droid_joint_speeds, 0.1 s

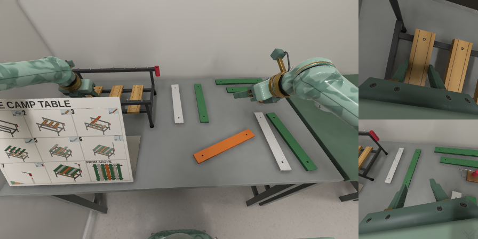R joints 50 59 -39 117 78 -75 -139, 559 -255 190, 63 31 -71, 44 -90 0, 59. L joints 102 41 -121 63 111 -53 -143, 669 374 84, 38 1 -93, 0 -100 0, 49. Torso joints 290. Base. Camera 159 -4 540, 63 -3 -78, -4 -100 0

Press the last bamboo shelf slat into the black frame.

[-0.01, 0.01, 0.00, 0.01, 0.00, 0.01, 0.00, 0.46, 0.09, 0.05, 0.00, 0.09, -0.01, -0.07, 0.06, 0.65, 0.001, 0.000, 0.000, 0.00]
